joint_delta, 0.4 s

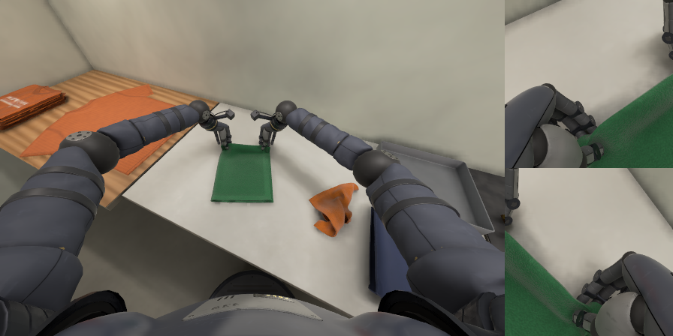R joints 68 15 -70 58 62 -64 33, 673 -49 33, -25 15 -96, 95 20 -22, 5, tips 18 38 125, 22 59 126, 4 56 126, -12 55 121, -28 56 109. L joints 79 25 -93 60 84 -52 30, 676 113 32, -26 -16 -95, -95 21 22, 5, tips 17 -38 124, 21 -59 126, 4 -57 126, -13 -56 122, -27 -57 109. Torso joints 661. Base. Head 0 52. Camera 126 0 566, 62 0 -78, 0 -100 0

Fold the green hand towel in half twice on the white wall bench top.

R502494501487501502493508t494492499i498501498m500504499r500506500l500507500 L499494503487503499492508t497508500i499499499m500496500r500495500l500493500 B500500500
